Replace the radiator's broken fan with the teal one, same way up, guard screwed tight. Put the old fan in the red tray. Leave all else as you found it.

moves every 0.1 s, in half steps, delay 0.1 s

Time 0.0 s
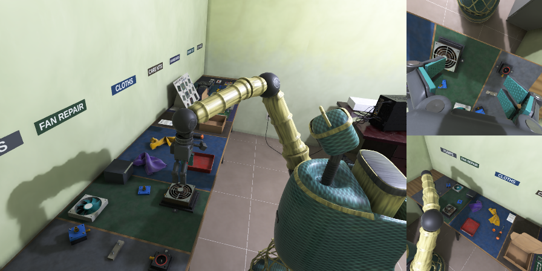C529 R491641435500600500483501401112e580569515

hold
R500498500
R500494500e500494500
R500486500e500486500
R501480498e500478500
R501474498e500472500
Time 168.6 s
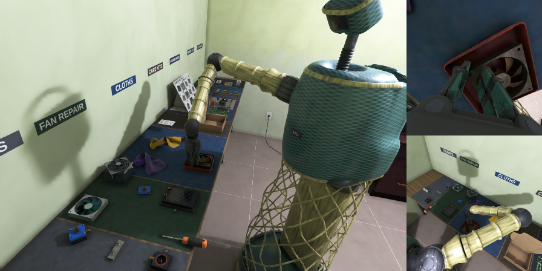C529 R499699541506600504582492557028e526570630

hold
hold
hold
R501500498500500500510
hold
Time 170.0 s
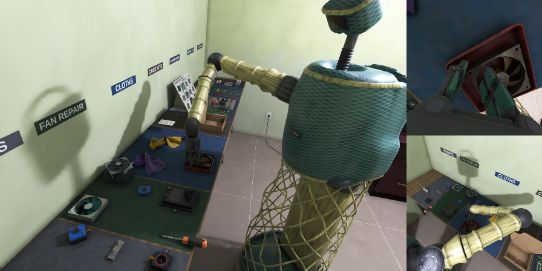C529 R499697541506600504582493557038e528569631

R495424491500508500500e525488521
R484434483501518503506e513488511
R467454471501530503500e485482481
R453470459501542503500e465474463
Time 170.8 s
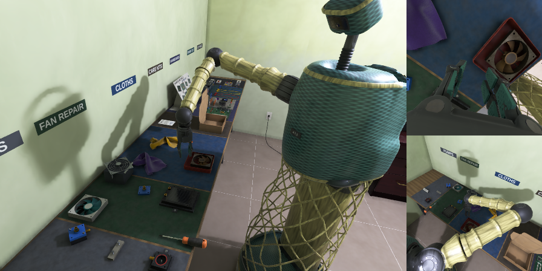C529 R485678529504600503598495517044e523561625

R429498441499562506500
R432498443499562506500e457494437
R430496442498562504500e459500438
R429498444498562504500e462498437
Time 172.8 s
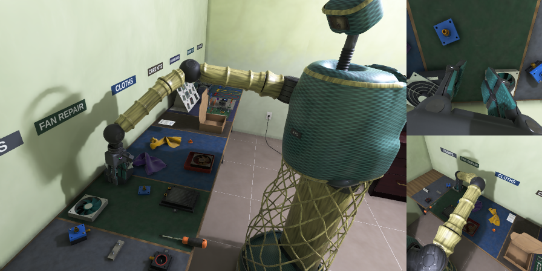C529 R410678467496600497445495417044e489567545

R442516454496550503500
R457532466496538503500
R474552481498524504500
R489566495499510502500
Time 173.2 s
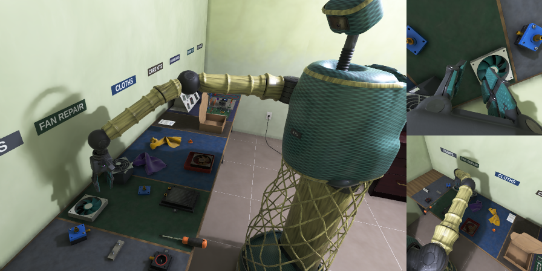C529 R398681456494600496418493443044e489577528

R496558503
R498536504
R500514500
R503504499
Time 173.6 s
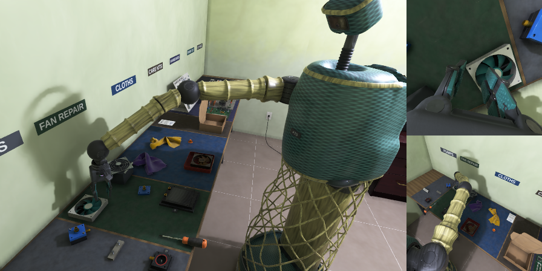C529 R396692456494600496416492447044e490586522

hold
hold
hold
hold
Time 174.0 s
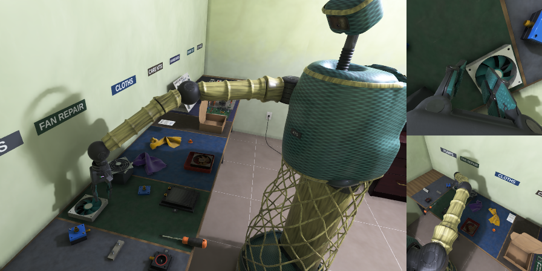C529 R396693455493600496416492447044e490586522

hold
R499502502
R498504504
R498506504
R499508502502500501500
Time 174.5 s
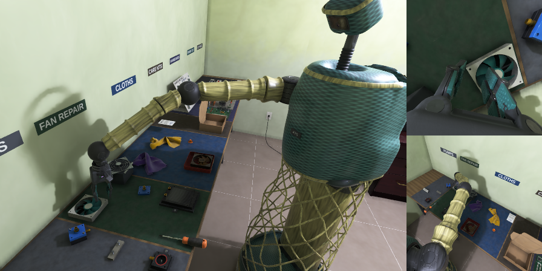C529 R396694456493600496416492447044e490587522

R500510500
R501508498
R501508498
R503508499
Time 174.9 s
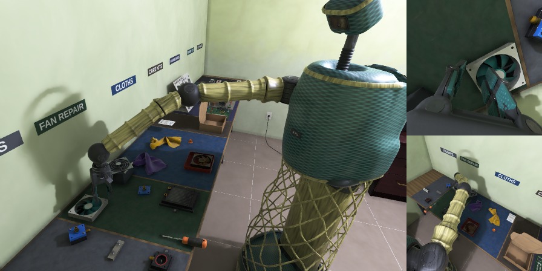C529 R396696456493600496416492446044e490588521

R502508501
R500508500
R500508500
R500508500
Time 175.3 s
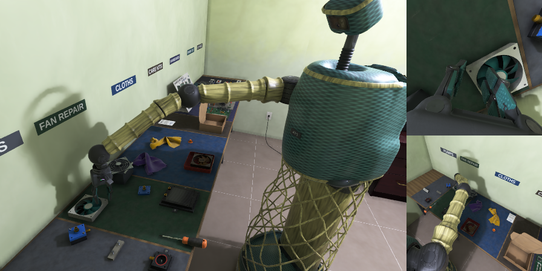C529 R396698456493600496416492446044e490590521

R500508500e501514503
R503510499
R502510501
R500508500
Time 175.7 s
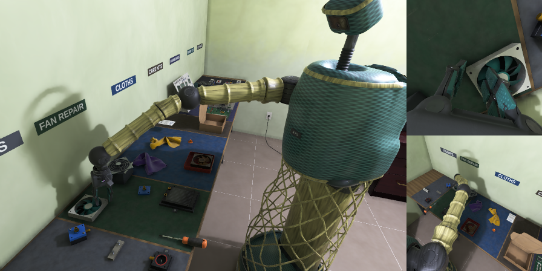C529 R396700456493600496416492447044e490592521

R501508498
R501508498
R500506500
R500498500
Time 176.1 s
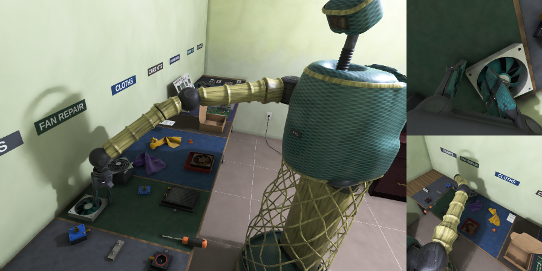C529 R396701456493600496416492447044e491593520

hold
R500500500
hold
hold
hold
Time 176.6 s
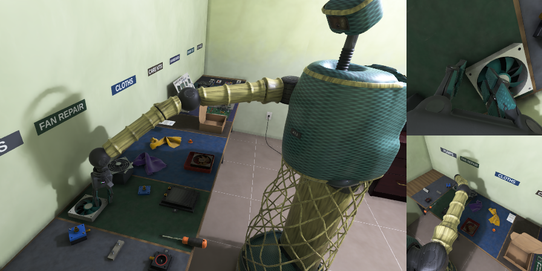C529 R396701456493600496416492447044e491593520

hold
R500500500
hold
R500502500
R500502500500500500460
R500502500500500500460
R502502501501500498461
hold
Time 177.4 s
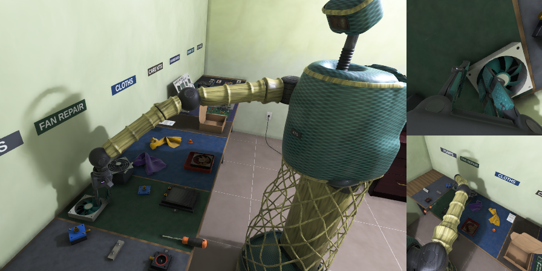C529 R396701456493600496416492447028e491593520

hold
hold
R502498501
R502488501
R500468500
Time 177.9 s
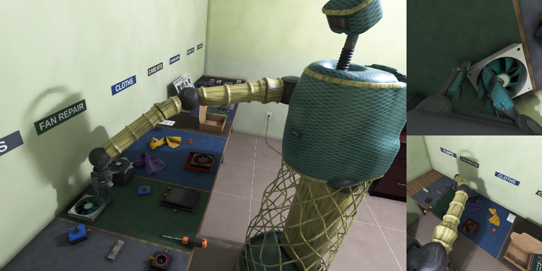C529 R396701456494600496416493447028e491593520

R501448498
R501432498
R505426498
R513428500500494500500e496444536
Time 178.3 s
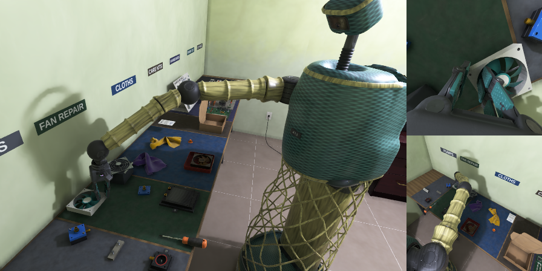C529 R396690456494600497416493447028e490586522

R524440505500486500500e496446545
R541456511500476500500e497446556
R559470515501468498500
R578482518501458498500
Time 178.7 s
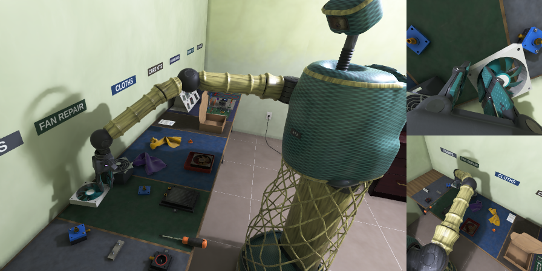C529 R402679458494600496424493436028e489574531

R591492519501452498500
R596498522501448498500e507462572
R595500524501448498500e508472571
R595500524502448496500e510478567
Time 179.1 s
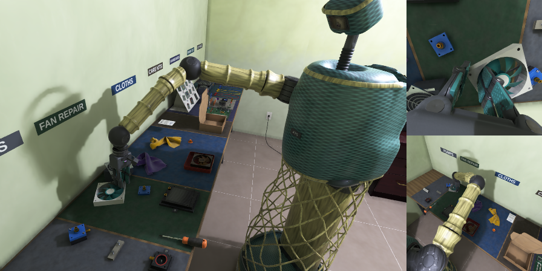C529 R421677463496600495451494413028e490563546

R595498524502448496500e511480561
R596500522501446498500e512484562
R596498522499446497500
R596498522499448497500
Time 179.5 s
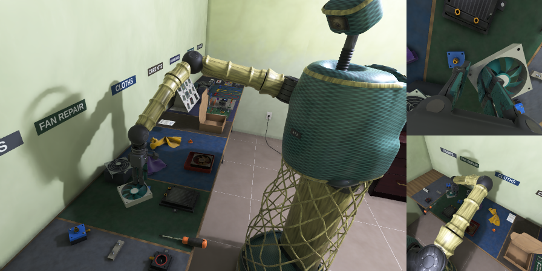C529 R441677468498600495488495401028e492558560

R595500524499448497500e514490553
R595502524498448499500e514496553
R593500523498448499500e514496549
R585498521499452497500
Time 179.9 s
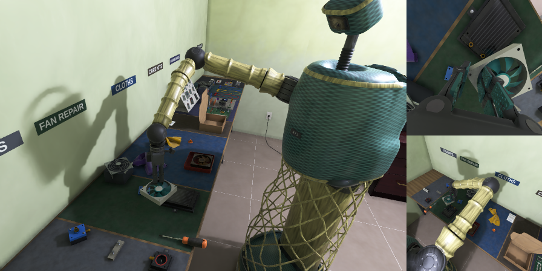C529 R461677474501600494526494404028e495555571

R574500518499460497500
R551500509498472499500
R530500506498484499500
R514500502499492497500
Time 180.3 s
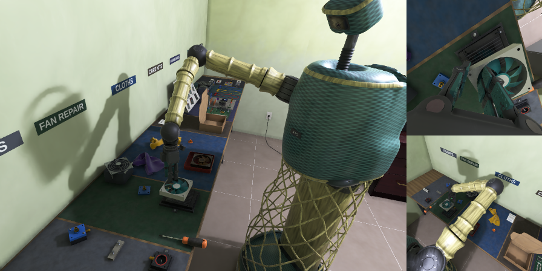C529 R475677477503600494550493414028e498553578

hold
hold
hold
hold
R502502505
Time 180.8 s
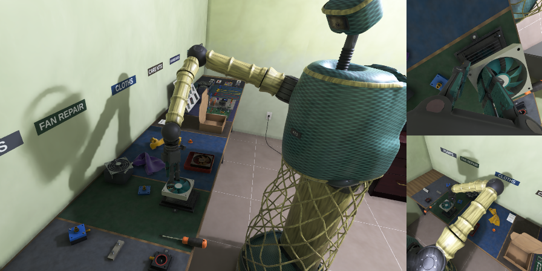C529 R476677477504600494552493415028e498553579

R504506511
R507510519e505508518
R508516526500498500500e506516525
R507520528
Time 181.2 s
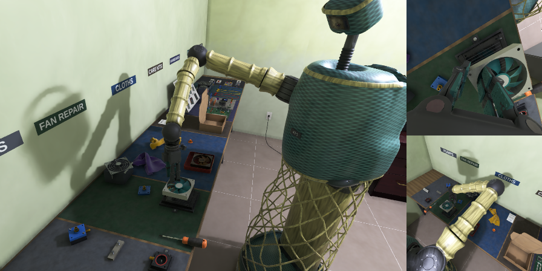C529 R477678480504600494552493415028e498554581

R506522525
R504520515
R502516505
R503508499
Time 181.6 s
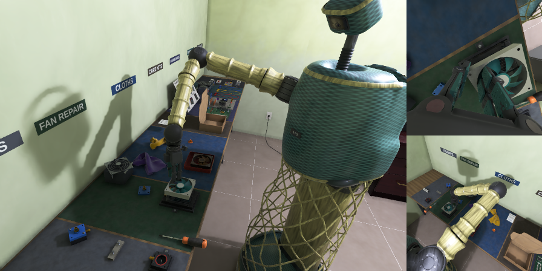C529 R478683485504600494552493415028e499556584

hold
hold
hold
R500500500
R500502500
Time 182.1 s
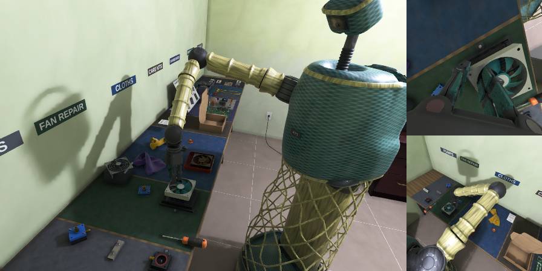C529 R478685485504600494552493415028e499557584

R500504500498500499500
R500504500
R500504500
R500504500
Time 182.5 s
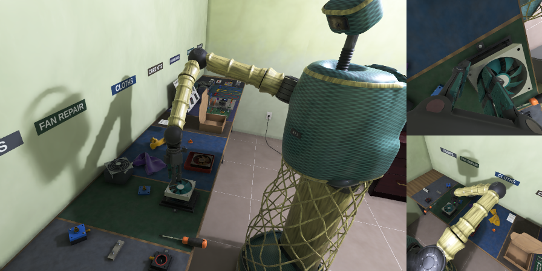C529 R478685485504600493552492415028e499557584

R501506498
R501508498
R501508498
R500508500
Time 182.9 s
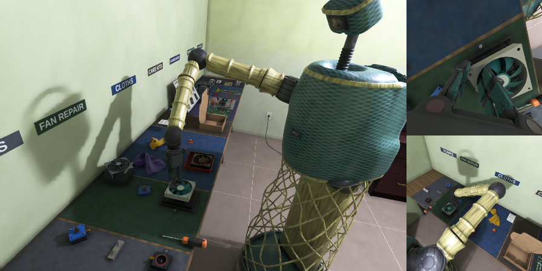C529 R478687485504600493552492415028e498558583

R502510501
R502510501
R500510500
R500510500500498500500
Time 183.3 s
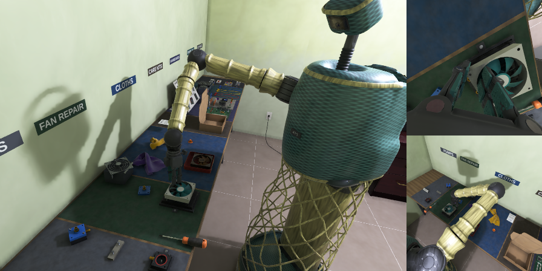C529 R478689485504600493552492415028e498559583

R501510498e498508499
R501510498e498510499
R503510499e498510499
R502508501e499508502
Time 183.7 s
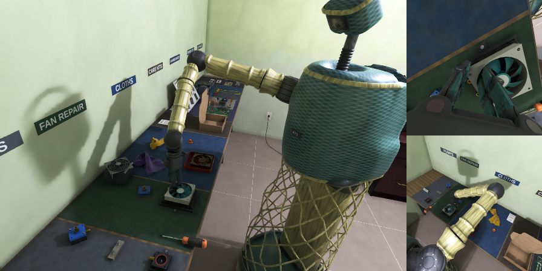C529 R478692485504600494553492416028e497561582

R500508500
R500508500
R501506498
R501504498
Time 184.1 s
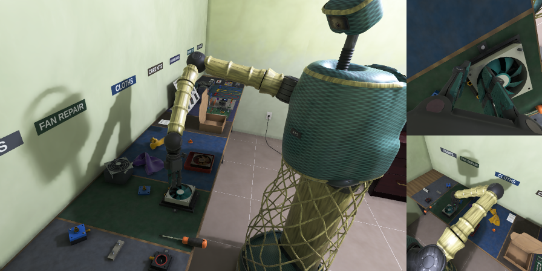C529 R478694485505600493553492416028e497562581

R500498500
hold
hold
hold
hold
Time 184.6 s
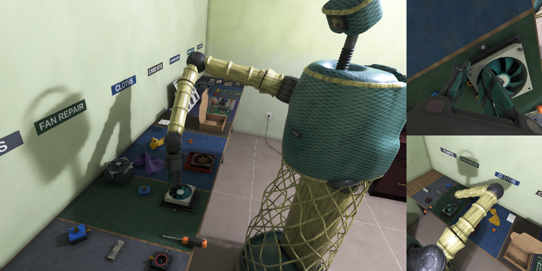C529 R478694485504600493553492416028e497562581

hold
R503500499500500500514
hold
hold
hold
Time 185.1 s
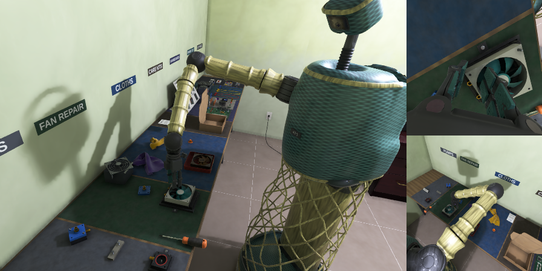C529 R478694485504600494553492416042e497562581

hold
hold
R500488500
R500472500
R498448499
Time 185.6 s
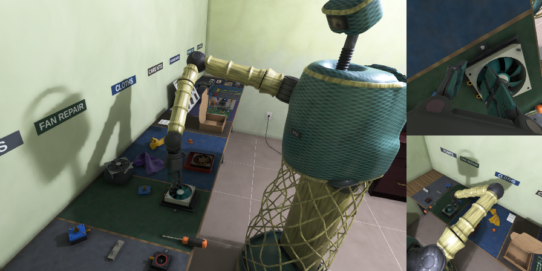C529 R478693485504600493553492416042e497561582

R496434500499500502503e515466520
R475434506502500501503e515474525
R450446516
R419464525502502501500
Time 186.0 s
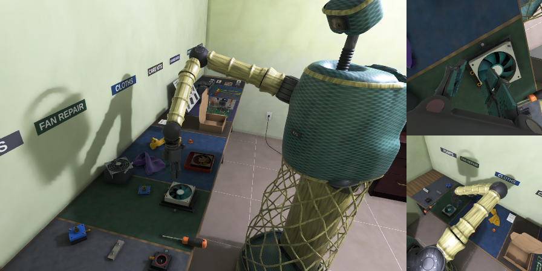C529 R474680486504600494553493415045e500555586

R398480531e500506504
R390486534504500502500e496512498
R388486535e494512490
R389486533503500504500e492512485
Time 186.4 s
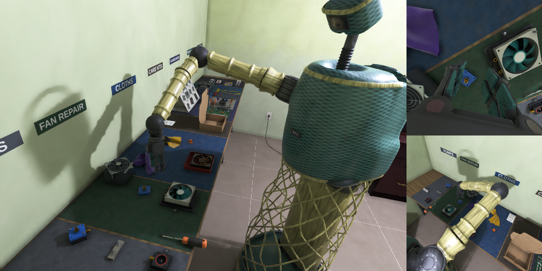C529 R452675493503600495552494415045e500556587

R388484535505502504500e489516481
R388486535
R387488536503502504500
R388488535503500504500
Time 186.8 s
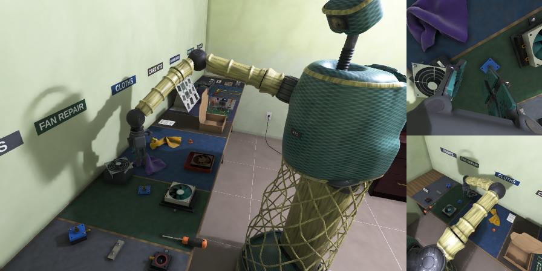C529 R428672500502600497552496415045e498559583

R389486533505500504500e482524458
R390488534e483530456
R401496530503502504500e480538450
R435518520
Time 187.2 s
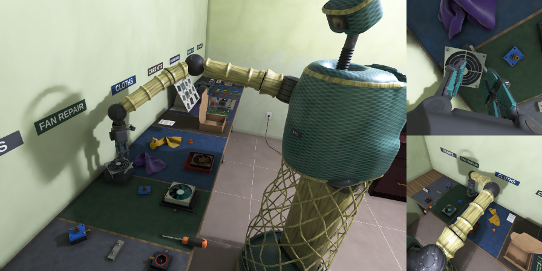C529 R404669508501600499552498414045e495564574

R472536507503500504500
R493530501
hold
hold
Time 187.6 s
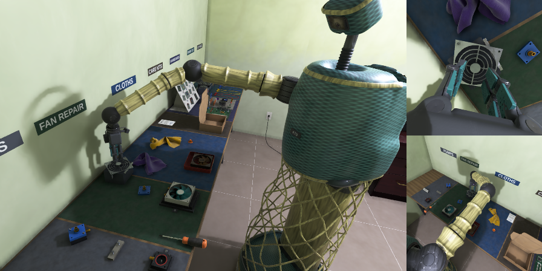C529 R397675509500600500551500414045e492571568

hold
R503506499
R503514499
R504526497
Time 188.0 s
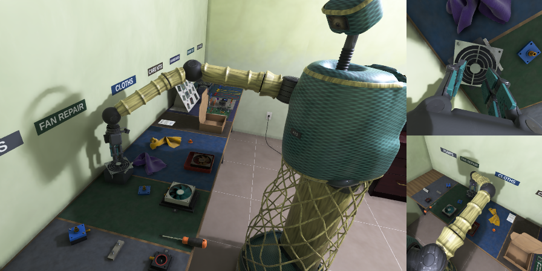C529 R398676509499600500551500414045e492571568

R504534497
R504540497
R503538499
R503526499
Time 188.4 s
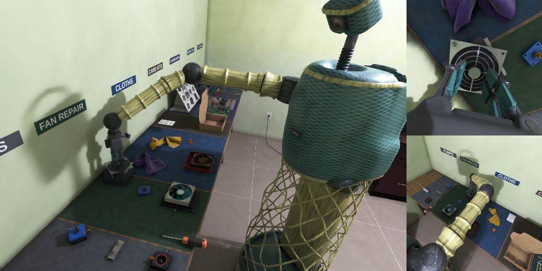C529 R398683509500600500551500414045e492574567

R501514498
hold
hold
R503500499500500500460
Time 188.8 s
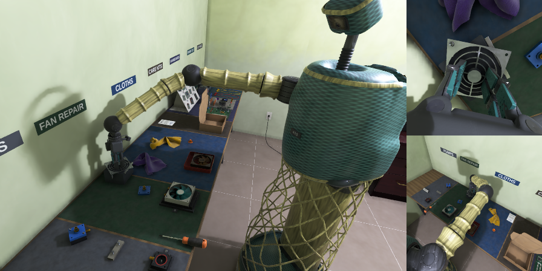C529 R398686509499600500551500414045e491576565

R503500499500500500460
R502500501500500500460
hold
hold
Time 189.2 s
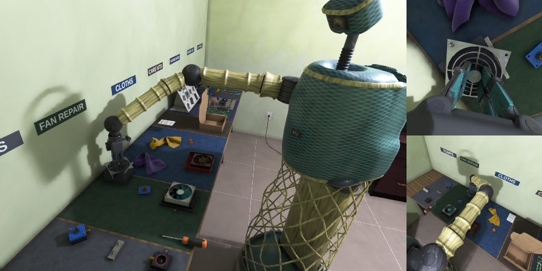C529 R398686509499600500551500414025e491576566

hold
hold
hold
hold
R501492498e502500505
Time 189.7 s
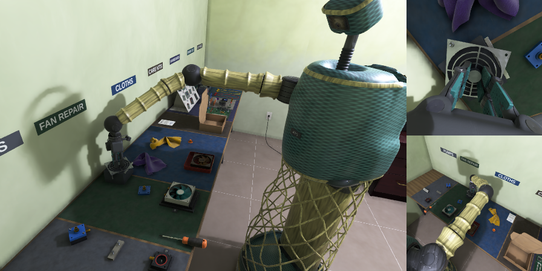C529 R398686509499600500551500414025e491576566

R501484498e503496508
R501468498e503484508
R501454498e501478507
R501442498e504470511
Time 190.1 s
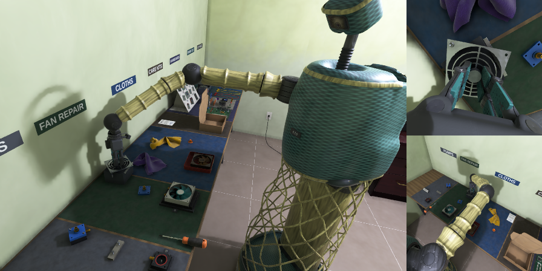C529 R398682509499600500551500414025e492575567

R509442495500498500500e507466517
R536458484500492500500e508462524
R566480470501484498500e514464531
R585494461501480498500e515468534
